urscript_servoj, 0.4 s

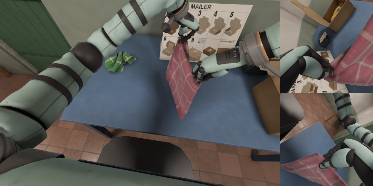R joints 140 83 -126 136 -57 36 128, 344 -131 282, 15 0 -99, -1 100 0, 0, tips 11 35 106, 17 43 106, 2 42 107. L joints 79 14 -35 76 92 -95 6, 546 -96 262, 20 1 -98, -17 99 -3, 0, tips 11 -35 105, 17 -39 104, 4 -42 106. Torso joints 254. Base. Head 9 54. Camera 123 9 562, 48 9 -87, 15 -99 -2
servoj([2.4482, 1.4505, -2.1922, 2.3740, -1.0013, 0.6360, 2.2323]) # right
rq_move(255) # right
set_thumb([0.011, 0.035, 0.106]) # right
set_index([0.017, 0.043, 0.106]) # right
set_middle([0.002, 0.042, 0.107]) # right
servoj([1.3867, 0.2493, -0.6179, 1.3198, 1.6008, -1.6578, 0.1098]) # left
rq_move(255) # left
set_thumb([0.011, -0.035, 0.105]) # left
set_index([0.017, -0.039, 0.104]) # left
set_middle([0.004, -0.042, 0.106]) # left
set_torso([0.254])
set_base([0.000, 0.000, 0.0000])
set_head([0.1494, 0.9480])

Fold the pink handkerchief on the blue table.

servoj([2.4871, 1.3930, -2.1955, 2.4208, -1.0161, 0.5579, 2.3596]) # right
set_thumb([0.014, 0.052, 0.100]) # right
set_index([0.016, 0.033, 0.102]) # right
set_middle([0.004, 0.035, 0.104]) # right
servoj([1.4428, 0.2261, -0.6349, 1.2015, 1.7086, -1.6442, -0.0847]) # left
set_thumb([0.014, -0.050, 0.099]) # left
set_index([0.016, -0.032, 0.101]) # left
set_middle([0.004, -0.037, 0.103]) # left
